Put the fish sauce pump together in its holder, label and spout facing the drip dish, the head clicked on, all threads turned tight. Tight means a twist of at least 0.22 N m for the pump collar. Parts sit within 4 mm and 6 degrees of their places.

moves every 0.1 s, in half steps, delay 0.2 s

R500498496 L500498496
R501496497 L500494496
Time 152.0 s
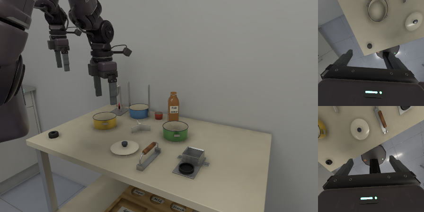C519 R454556426500600500560500420110e456447355 L392541493500600500560500420110e325460458

R499486498e500490504 L499486498e504486502
R498474497e500474504 L499474498e502474503
R500464496e500464504 L498462497e502462503
R500454496e501460502 L500454496e503458501
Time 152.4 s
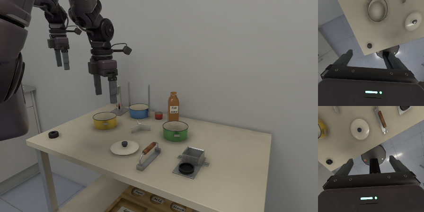C519 R454553426500600500560500420110e456446355 L392539493500600500560500420110e325459458

R498448497e499458498 L500448496e504456500
R499450498e497458499 L500450496e504456500
R501456497e499460503 L500456496e504458500
R500460496e500462504 L499458498e504458502
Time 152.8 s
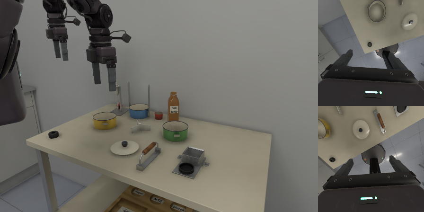C519 R454543426500600500560500420110e456437354 L392529493500600500560500420110e325450458

R500464496e501462506 L499462498e503460505
R498460497e500460504 L500458496e504460502
R498460497e500462504 L500460496e504460502
R500460496e502462503 L500460496e504460502
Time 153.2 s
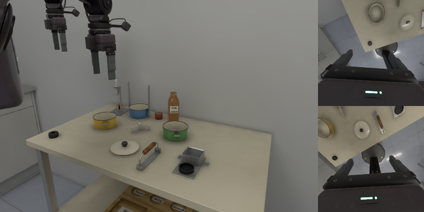C519 R454534426500600500560500420110e456428354 L392520493500600500560500420110e325441457

R500458496e502462503 L500458496e504460502
R501460497e500462504 L500458496e504460502
R501462497e500462504 L498460497e504460502
R498460497e500462504 L498460497e502460503
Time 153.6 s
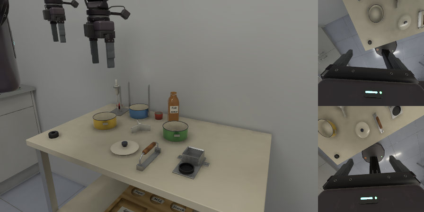C519 R454525426500600500560500420110e456419354 L392510493500600500560500420110e325432457

R498460497e500462504 L499460498e503460505
R500466496e502464508 L500464496e503462505
R500476496e504468511 L500474496e502466508
R500488496 L500488496
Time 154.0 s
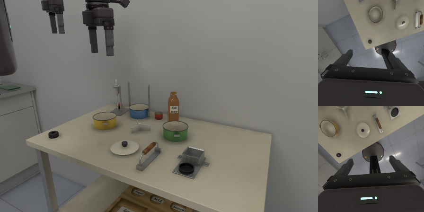C519 R454517426500600500560500420110e456410354 L392502493500600500560500420110e325423458

hold
hold
hold
hold
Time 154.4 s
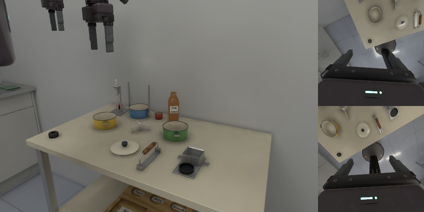C519 R454515426500600500560500420110e456406355 L392500493500600500560500420110e325419458

hold
B503497501
B511489504
R503498498 B521479507
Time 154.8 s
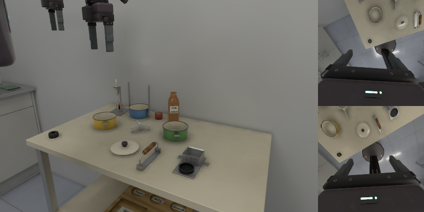C519 R454515426500600500560500420110e456406355 L392500493500600500560500420110e325419458

B529470509
B536463511
B540459513
B542457514
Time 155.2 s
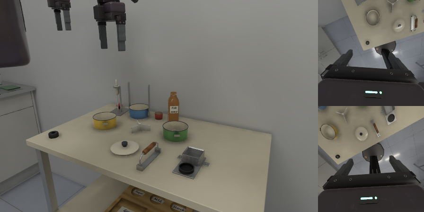C519 R466514426500600500562499422110e468406354 L402500491500600500562499422110e335419456

B542458514
B539461513
B533466511
B526473509
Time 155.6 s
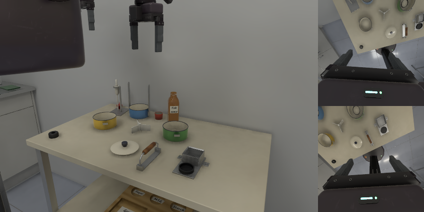C519 R489515425500600500565500424110e494406354 L423500488500600500565500424110e357419450

B518482506
B509492502
hold
hold
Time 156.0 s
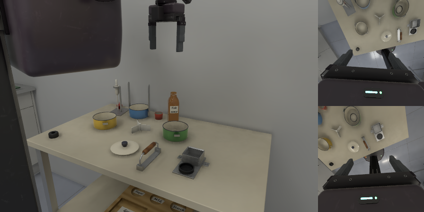C519 R505515426500600500567500426110e512406355 L437500487500600500567500426110e371419446

hold
hold
hold
hold
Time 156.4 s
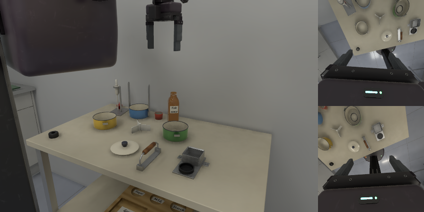C519 R502514426500600500567500426110e512406355 L434500487500600500567499426110e371419446

hold
hold
hold
hold
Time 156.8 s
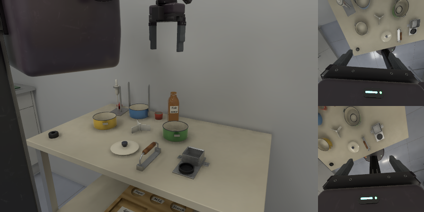C519 R505515426500600500567500426110e512406355 L437500487500600500567500426110e372419447

hold
L503500501501500497500
L504500507500498493500
L502502515497496488500
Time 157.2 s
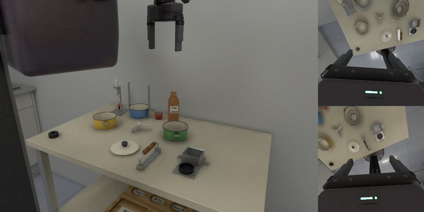C519 R503514426500600500567500426110e512406355 L436500487500600500567499426110e372419446

L497506523497496483500
L495510528498494480500
L498514533498494476500e465550520
L502522536497496474500e464562526
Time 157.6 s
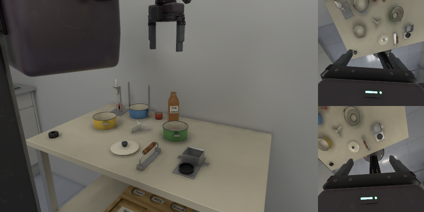C519 R504514426500600500567500426110e512406355 L436501492511599498569491428110e368423448

L508530537496496472500e468568525
R502500496 L515538538496496472500e472574528
L522546538496498472500e478582534
L532554535496500472500e488586539
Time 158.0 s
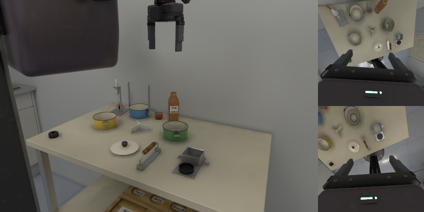C519 R504514426500600500567500426110e512406355 L437507501531595495568474431110e360436452

L545562529497502474500e499588542
L558570524496506477500e515592549
L570572517498510480500e530586552
L584572509500512484500e543576554
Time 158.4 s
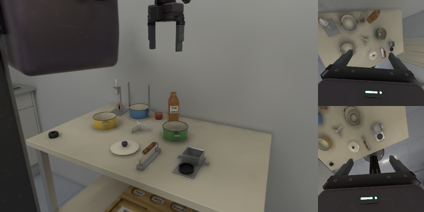C519 R504514426500600500567500426110e512406355 L445521509550586491560458432110e357455460

L593568501503514489500
Re500502504 L599564496507518492500e567556551
L601560490509522495500e576544551
L602548492515522498500e581526548
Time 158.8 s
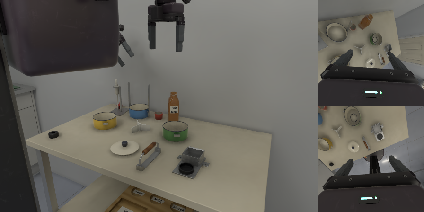C519 R504514426500600500567500426110e512406355 L465537512558580485547452426110e366472471

L593544490518524503500e587518542
L587534494522524506500e588506537
L578528494523522508500e583494528
L570518501525520507500e578486522
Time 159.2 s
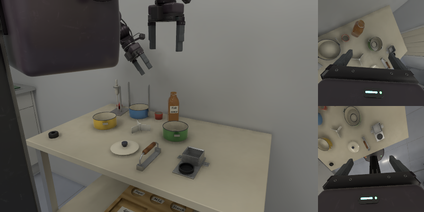C519 R504514426500600500567500426110e512406355 L487548511555582484532461414110e383479481

L560510507527520507500e576480519
L548502511527518507500e565476513
L540498514525516507500e558476508
L532494516521512509500e556480505
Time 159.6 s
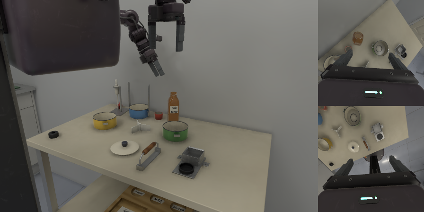C519 R504514426500600500567500426110e512406355 L502552512548587492519481404110e400476487

L527490514519510505500e543478503
L518494511514508504500
L510494506511504503500
L505494501
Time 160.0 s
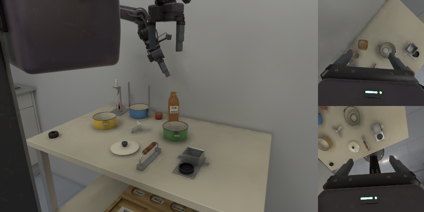C519 R504515426500600500567500426110e513405355 L509551516543590501510496401110e410470488

L501496497
hold
hold
hold
hold
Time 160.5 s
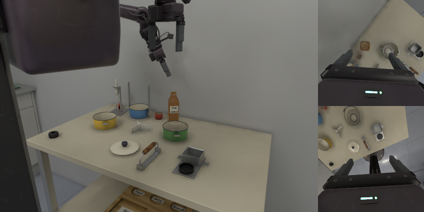C519 R504514426500600500567500426110e512405355 L510551517542591504509500400110e412470488

hold
L500496493
hold
L499496494
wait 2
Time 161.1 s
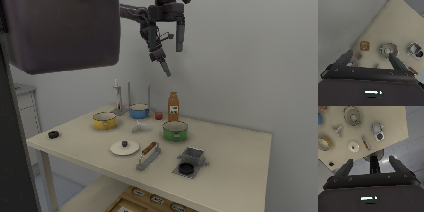C519 R504514426500600500567500426110e513405355 L510551517542591504509500400110e412470488

R503500494500502500500 L499500498500500500474
R516506479500508500500 L499514503
R531516461500514500500e533512481 L500532507
R549526441500522500500e557520467 L501550513e525518499
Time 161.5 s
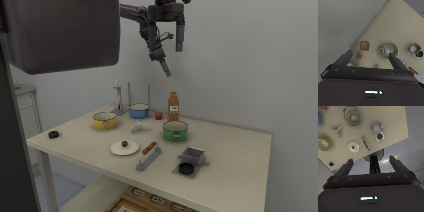C519 R504515426500600500567500425110e513405355 L510551517542591504509500400110e412470488

R563530429500530500500e577528458 L500564521e531522498
R566534422500534500500e586536453 L501568522
R568536421500532500500e583542447 L499568522
R566534422500532500500e579550440 L498552517
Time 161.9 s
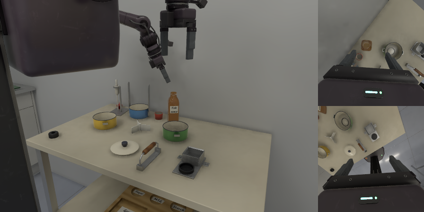C519 R514520415500600500553500415110e524409347 L510561521542591503509499400084e416473488

R563534422499532498500e577562434 L496532509
R563534422499532498500e573574427 L495514503
R565534421500534500500e564582419
R568534421499534498500e551588417
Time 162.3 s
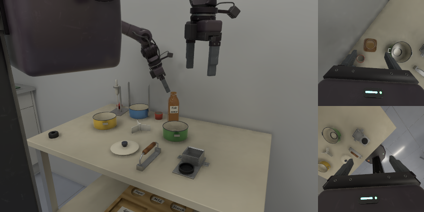C519 R527527401499600500533500406110e543420332 L510573525542591503509499400084e420479487

R568536421499532498500e533580418
R569536423499532498500
R567534424499534498500 L499498498
R564532426501532497500
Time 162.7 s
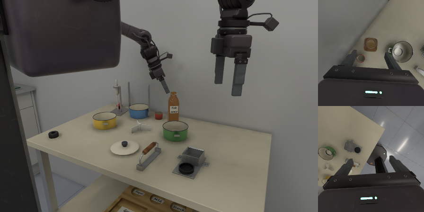C519 R544536381499600500506500400110e554439312 L510574525542591504509500400084e420479487

R561530430501530497500e491564436
R550526443500524500500e492554454
R536518458500518500500e493536472
R518506480499510498500e498516489
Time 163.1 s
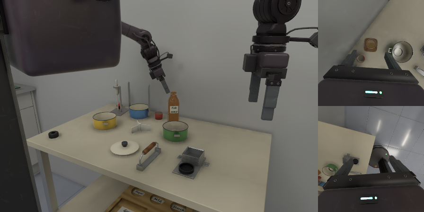C519 R559544365500600500481500402110e552453294 L510574525542591504509500400084e421479487

R502500496
hold
hold
hold
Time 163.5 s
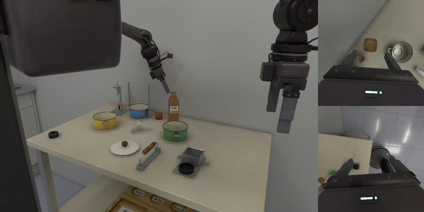C519 R564547360500600500473500404110e551459290 L510574525542591504509500400084e421479487

hold
R500496496
L497498499
hold
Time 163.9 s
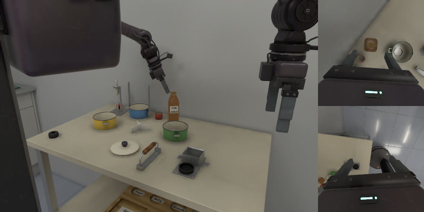C519 R563546360500600500473500404110e551458290 L510574525542591504509500400084e421479487

hold
hold
L504516500
R496498498 L513534502
L523552503
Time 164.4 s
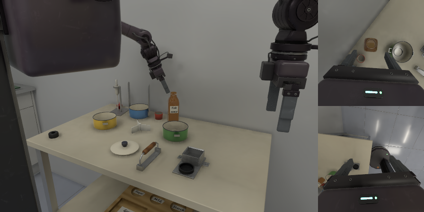C519 R564546360500600500473500404110e551459289 L510574525542591504509500400084e421479487

L527562503
L528562500
L523552500
L515538498
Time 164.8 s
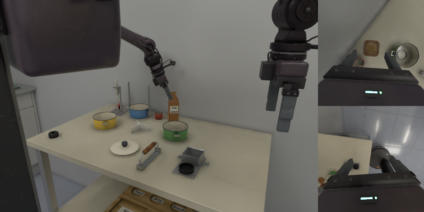C519 R563546360500600500473500404110e551459289 L514583526542591503509499400084e430486484

L508524498
L502512499
hold
hold
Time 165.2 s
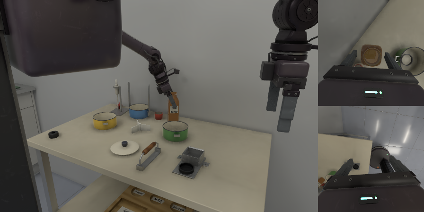C519 R564546360500600500473500404110e551459289 L519595527542591503509500400084e439494480

L496498498500502500469
hold
hold
hold
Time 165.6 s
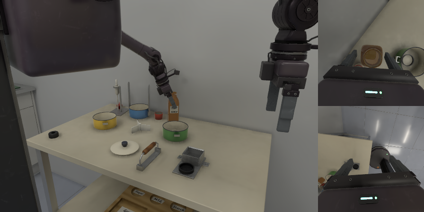C519 R564546360500600500473500404110e551459289 L519595527542591503509500400084e440494479

hold
hold
hold
hold
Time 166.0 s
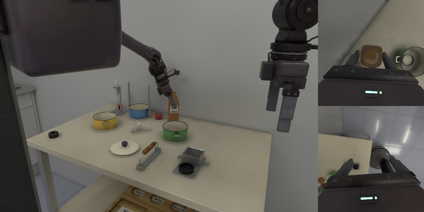C519 R564546360500600500473500404110e551459289 L519595527542591503508500400061e440494479

hold
L496496498500500500494
hold
hold
L496498498
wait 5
L496498498
hold
hold
L496478498
L496454498
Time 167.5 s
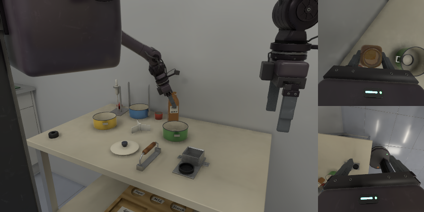C519 R564546360500600500473500404110e551459289 L519595527542591503508500400058e440494479

L495426499
L494410497
L496414498e482448513
L498432489
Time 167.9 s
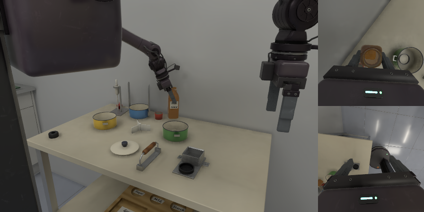C519 R564546360500600500473500404110e551459289 L519586527542591503509500400058e435488483

L503452461501506502500
L508468433501512502500
L510482409498516501500
L512490396498516501500
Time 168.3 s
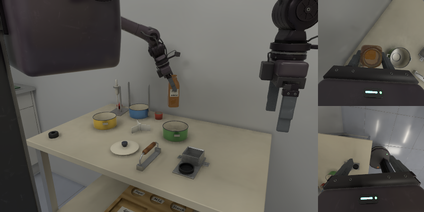C519 R564546360500600500473500404110e551459289 L519571523542591503507500400058e429479486

L512496393501518502500
L512500393500518500500e512496500
L514500392498518501500
L512500393498518501500
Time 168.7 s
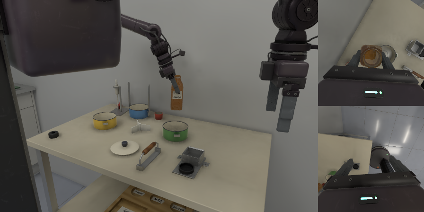C519 R563546360500600500473500404110e551459289 L522569502541591498494501400058e426477487

L512500393500518500500
L511500392500518500500
L511500392499520498500e534504492
L512500393499520498500e538504490
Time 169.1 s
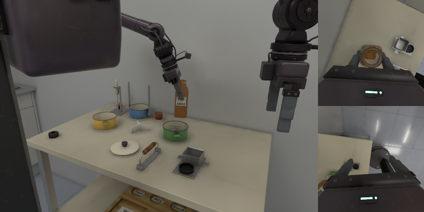C519 R564546360500600500473500404110e551459289 L526569478540591492481500402058e428477486

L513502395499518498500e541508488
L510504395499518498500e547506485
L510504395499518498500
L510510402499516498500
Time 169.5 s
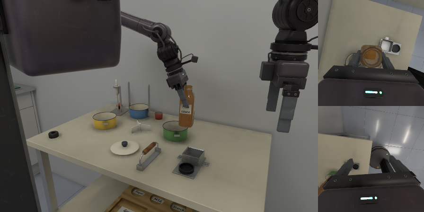C519 R564546359500600500473500404110e551459289 L529570454539591486467500406058e435478484

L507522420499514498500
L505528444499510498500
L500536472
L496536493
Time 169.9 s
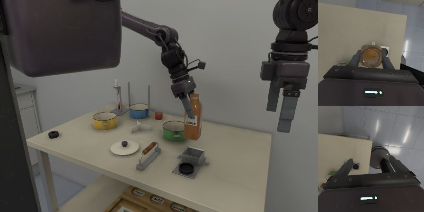C519 R564546359500600500473500404110e551459289 L532573433537591481455500411058e445481480

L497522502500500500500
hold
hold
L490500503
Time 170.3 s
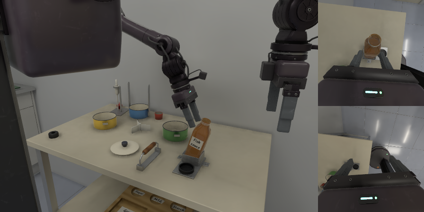C519 R564546360500600500473500404110e551458290 L532580429537591480453500412052e447486478

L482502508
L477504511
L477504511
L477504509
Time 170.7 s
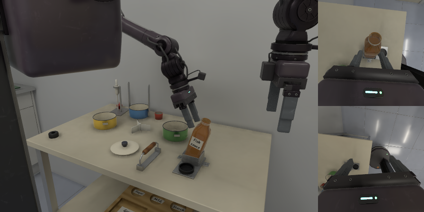C519 R564546359500600500473500404110e551459289 L531580430537591480453500412052e446486479

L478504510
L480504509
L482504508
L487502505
